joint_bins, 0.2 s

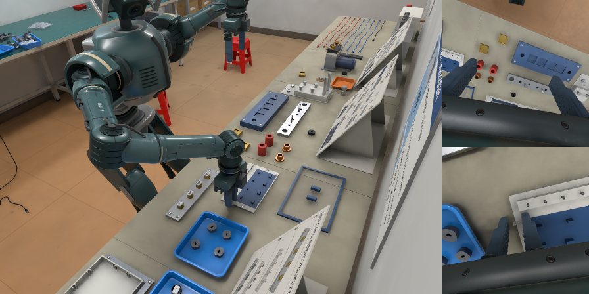R joints 88 45 -105 94 -93 74 -122, 483 -233 21, 0 -1 -100, 14 99 -1, 21. L joints 120 47 -85 115 121 -105 73, 345 172 322, 0 0 -100, 0 100 0, 110. Torso joints 353. Base. Camera 740 -846 725, -33 73 -60, 92 40 -3

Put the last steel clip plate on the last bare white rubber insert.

129 129 130 128 130 131 148 27 128 128 128 128 128 128 128 255 128 128 128 128
